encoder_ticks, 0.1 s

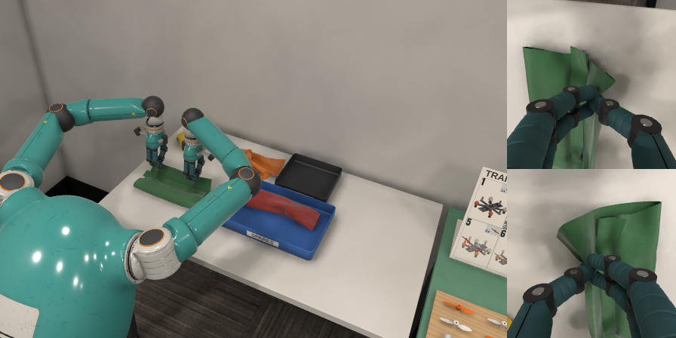R joints 119 49 -67 87 94 -100 -111, 555 -76 64, -1 -1 -100, -100 6 1, 0, tips 0 -5 146, 12 3 147, -12 5 147. L joints 121 50 -70 87 -84 97 66, 556 74 65, 0 0 -100, 100 0 0, 0, tips 0 5 145, 12 -2 146, -12 -4 146. Torso joints 320. Base. Camera -546 -745 1163, 71 29 -64, 42 -91 5
3403,2601,1287,3036,3120,912,783,0,0,-5,146,12,3,147,-12,5,147,3429,2614,1246,3043,1097,3146,2795,0,0,5,145,12,-2,146,-12,-4,146,320,0,0,2048

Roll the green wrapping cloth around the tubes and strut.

3402,2615,1296,3080,3132,904,814,0,0,23,129,12,-17,135,-12,-16,135,3432,2628,1253,3086,1109,3152,2827,0,0,-21,129,12,17,136,-12,17,135,320,0,0,2048
